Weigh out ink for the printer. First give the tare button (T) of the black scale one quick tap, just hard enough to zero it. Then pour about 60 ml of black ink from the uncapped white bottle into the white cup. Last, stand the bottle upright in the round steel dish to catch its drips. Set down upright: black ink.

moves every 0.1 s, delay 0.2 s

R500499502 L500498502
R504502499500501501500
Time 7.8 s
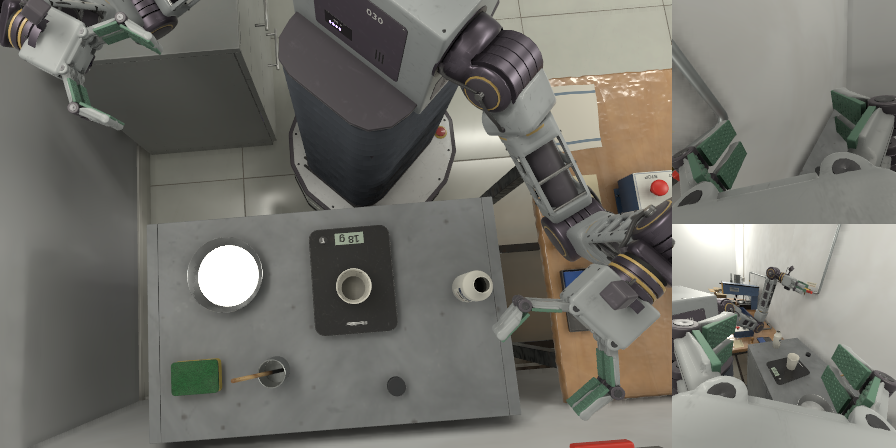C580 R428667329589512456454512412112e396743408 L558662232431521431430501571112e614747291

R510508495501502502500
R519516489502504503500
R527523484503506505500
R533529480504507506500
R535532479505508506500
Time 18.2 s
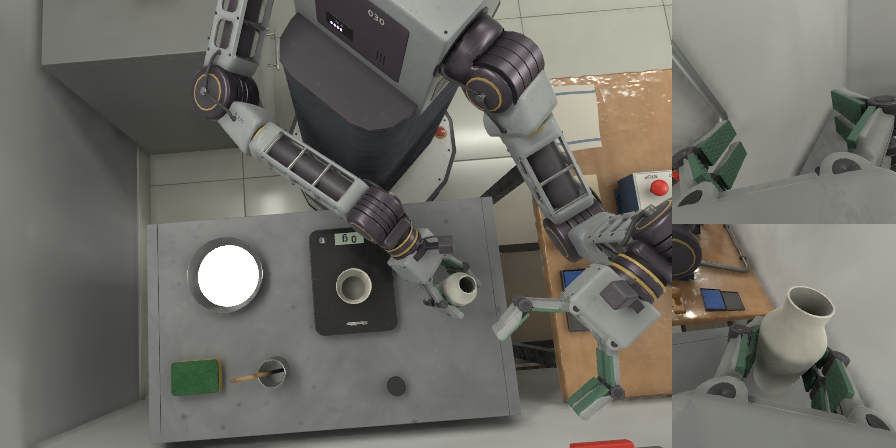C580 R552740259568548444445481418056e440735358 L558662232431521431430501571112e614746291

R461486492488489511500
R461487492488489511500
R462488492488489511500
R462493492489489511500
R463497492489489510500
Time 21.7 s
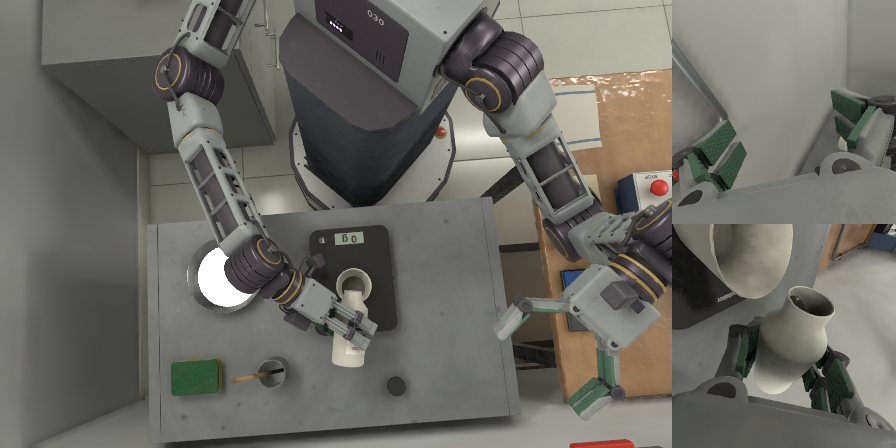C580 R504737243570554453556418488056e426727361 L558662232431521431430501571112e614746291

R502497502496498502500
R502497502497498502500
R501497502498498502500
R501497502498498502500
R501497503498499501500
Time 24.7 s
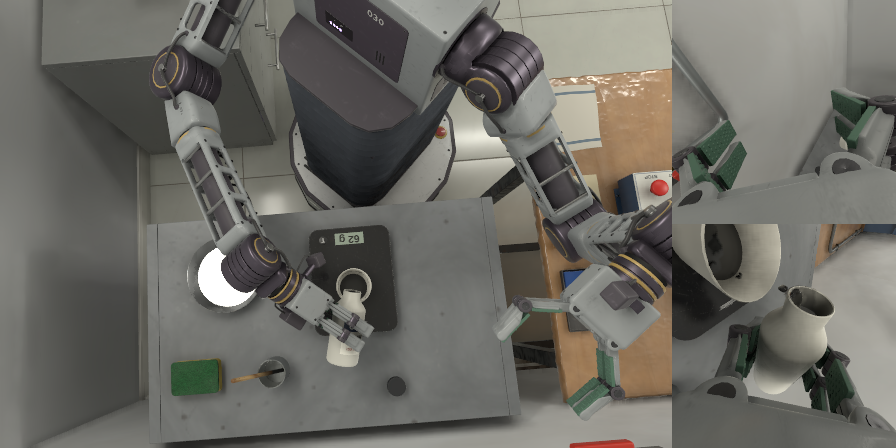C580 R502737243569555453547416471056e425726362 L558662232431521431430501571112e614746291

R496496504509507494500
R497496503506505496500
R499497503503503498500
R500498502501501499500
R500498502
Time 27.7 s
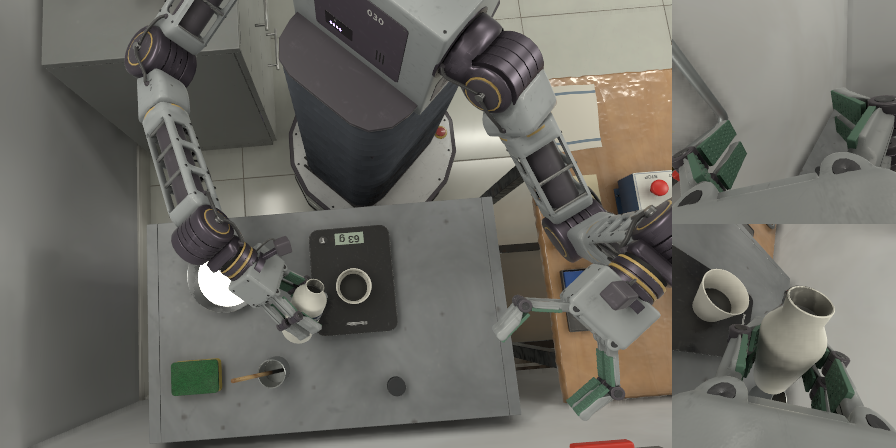C580 R483728251569550447485438423056e411728373 L558662232431521431430501571112e614746291

R476495512511510490500
R472500513510511490500
R470505514510511490500
R466512515511510489500
R464516516511510490500
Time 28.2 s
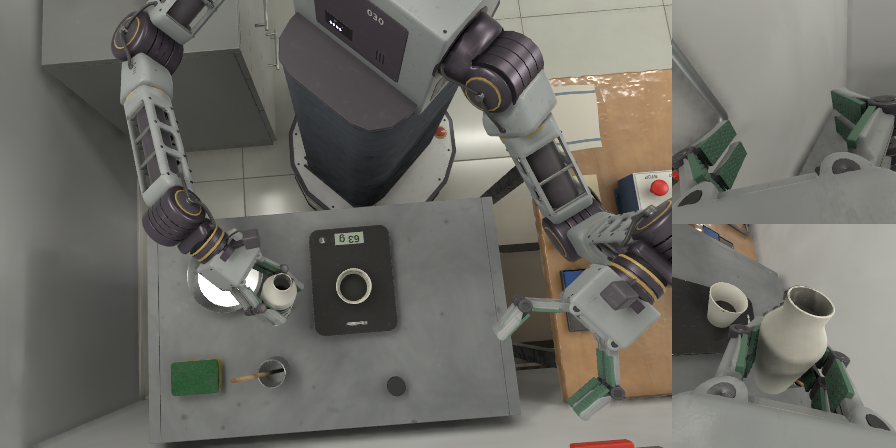C580 R471725256567548443460459418056e404728381 L558662232431521431430501571112e614746291

R462518518510510490500
R462519518510511490500
R463524517510510490500
R467527515509509491500
R476532511507506494500
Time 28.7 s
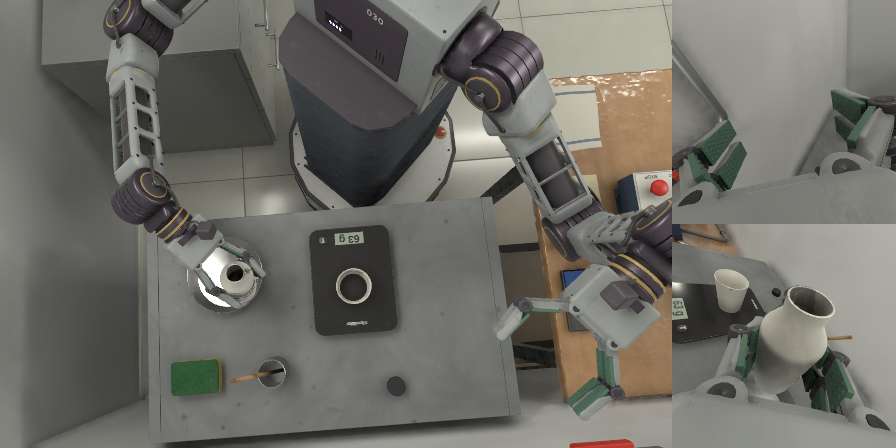C580 R451734264564547439438485423056e397734395 L558662232431521431430501571112e614747291

R485533507504504496500
R494528504502502498500
R498520502501501500500
R500512501
R499506502
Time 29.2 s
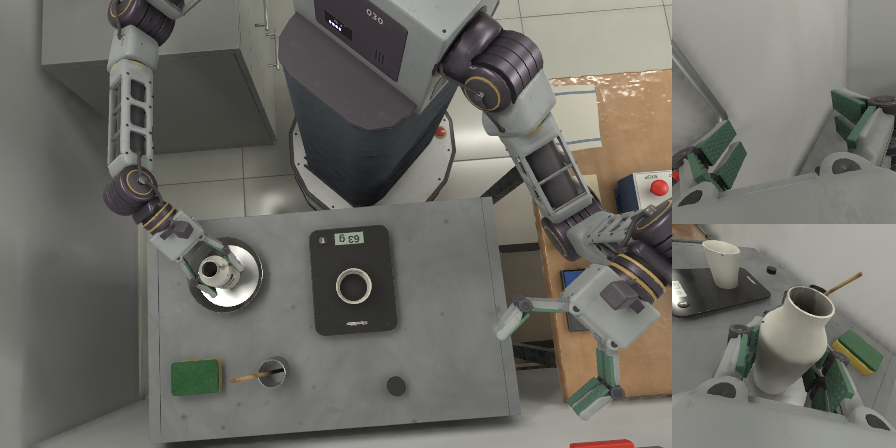C580 R440751269563546438430500429056e396740404 L558662232431521431430501571112e614747291

R499502502
hold
hold
hold
hold
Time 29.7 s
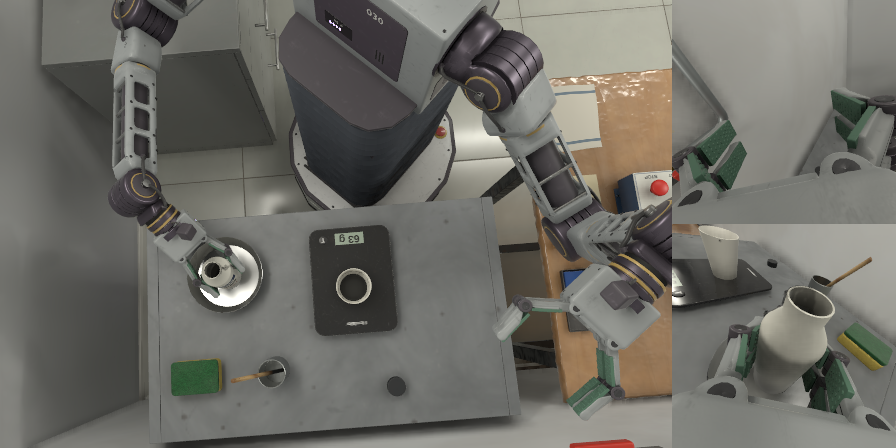C580 R440755269563547438429500429056e397742405 L558662232431521431430501571112e614747291

hold
hold
R500499501500500500525
hold
hold
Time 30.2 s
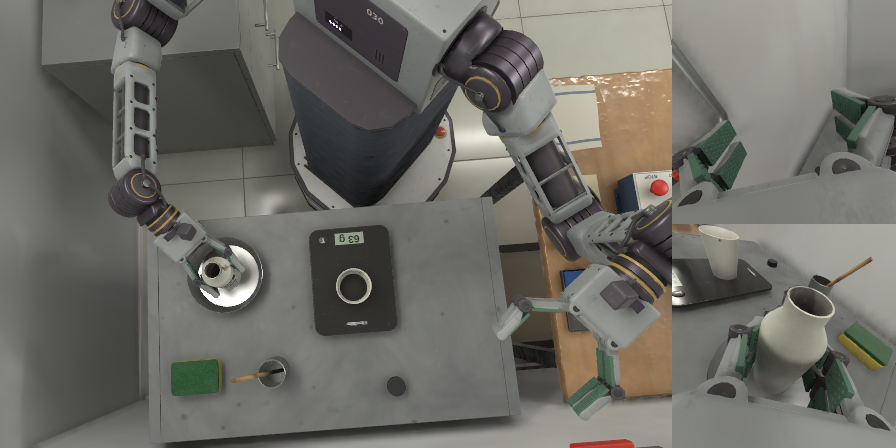C580 R440755269563547438429500429056e397742405 L558662232431521431430501571112e614747291

hold
hold
R497493506
R490485512
R482475519
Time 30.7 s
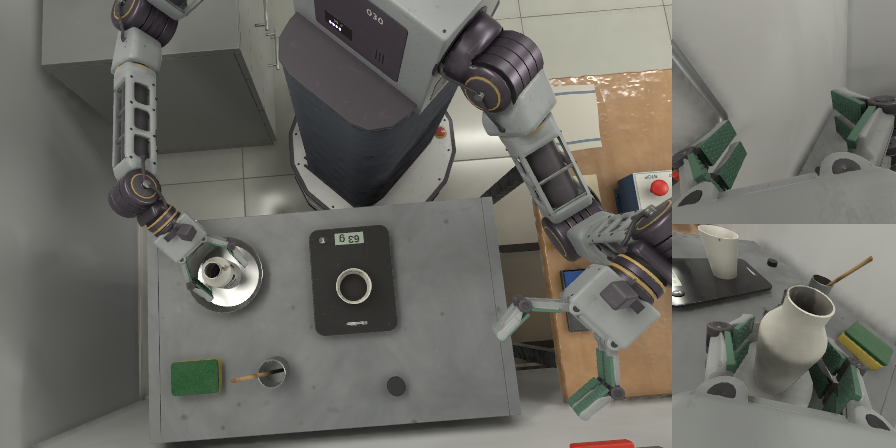C580 R440755269563547438429500429081e397742405 L558662232431521431430501571112e614747291

R476469525500500500530
R474465528
R474464528
R478469523
R485478517
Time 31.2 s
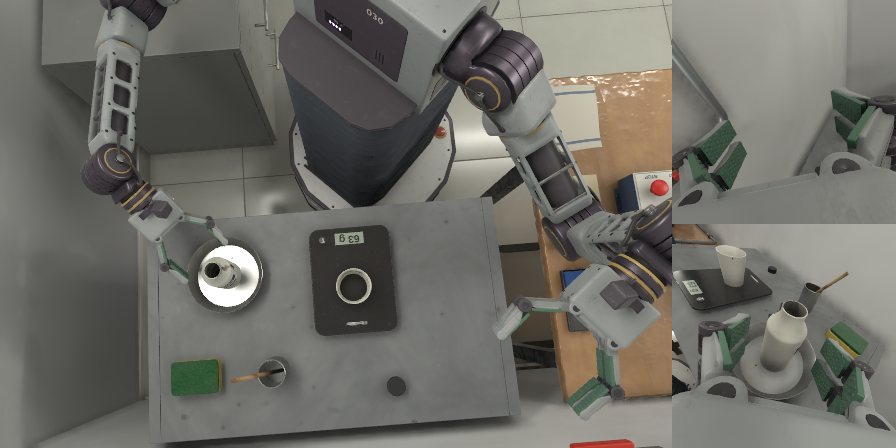C580 R430743279562547438429500430097e392737413 L558662232431521431430501571112e614747291

R492487510
hold
hold
hold
hold
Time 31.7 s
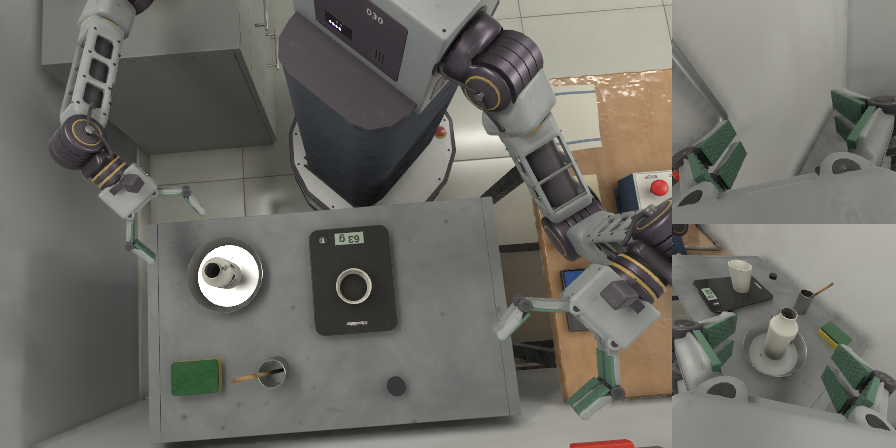C580 R423733286562547438429500429111e389733419 L558662232431521431430501571112e614747291

hold
hold
hold
hold
hold
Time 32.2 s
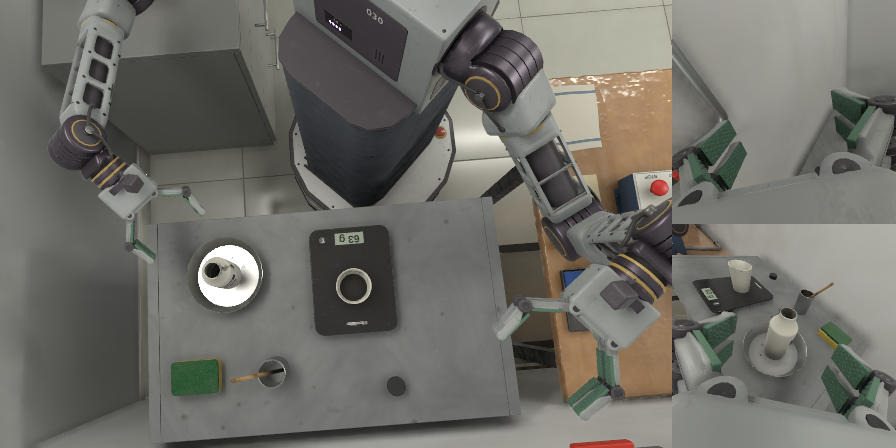C580 R423733286562547438429500429111e389733419 L558662232431521431430501571112e614747291

R499498502
hold
hold
hold
hold
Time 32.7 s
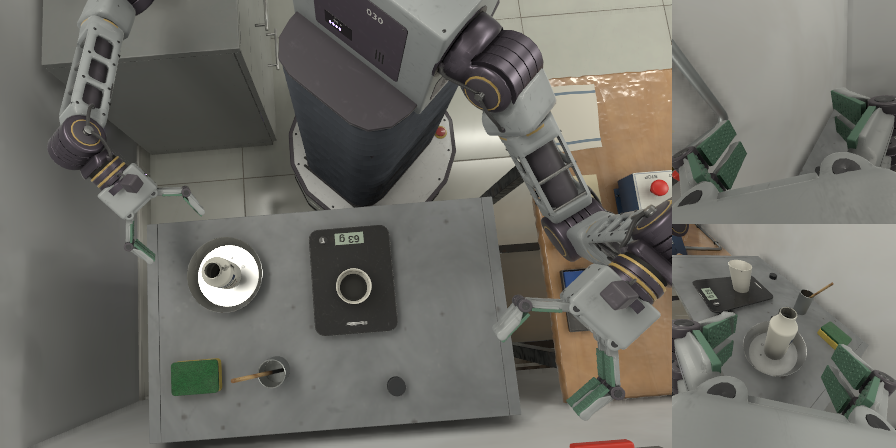C580 R423733286562547438429500429111e389733419 L558662232431521431430501571112e614747291

hold
hold
hold
hold
hold
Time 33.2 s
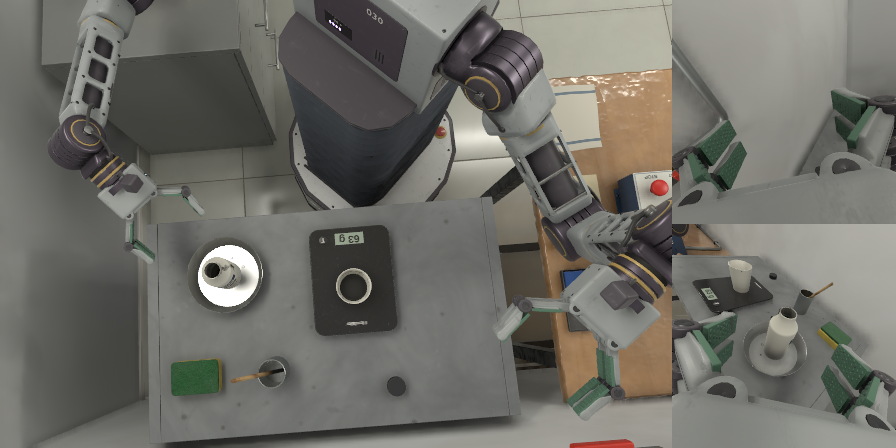C580 R423733286562547438429500429111e389733419 L558662232431521431430501571112e614747291

hold
hold
hold
hold
hold
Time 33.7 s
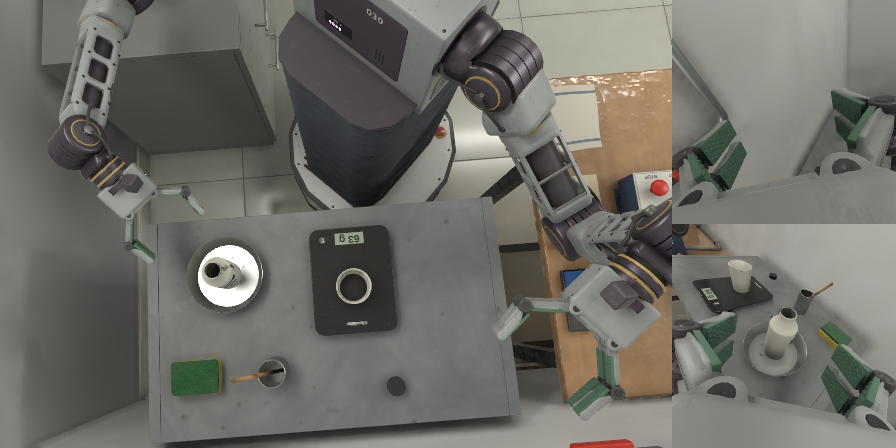C580 R423733286562547438429500429111e389733419 L558662232431521431430501571112e614747291

done
